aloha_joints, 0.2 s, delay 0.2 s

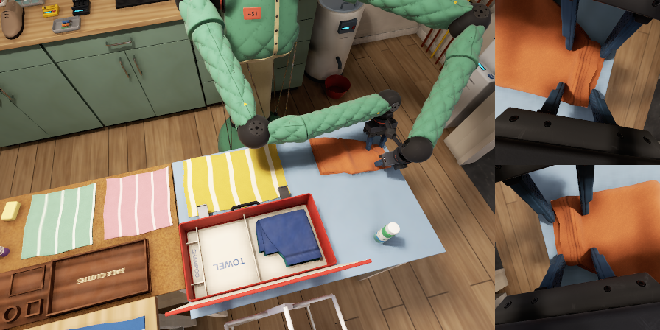R joints 66 -7 -92 88 48 -93 95, 612 369 838, 31 -1 -95, 0 -100 1, 48. L joints 80 57 -101 100 93 -85 -137, 694 369 839, -31 0 -95, 0 100 0, 48. Torso joints 715. Base. Camera 1119 -261 1836, -48 9 -87, 23 97 -3
[1.396, 0.992, -1.755, 1.750, 1.627, -1.490, -2.396, 0.43, 1.160, -0.130, -1.601, 1.540, 0.843, -1.616, 1.662, 0.44, 0.715, 0.000, 0.000, 0.000]

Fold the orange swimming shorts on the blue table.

[1.396, 0.997, -1.756, 1.750, 1.624, -1.492, -2.399, 0.43, 1.158, -0.136, -1.601, 1.532, 0.840, -1.611, 1.661, 0.44, 0.715, 0.000, 0.000, 0.000]
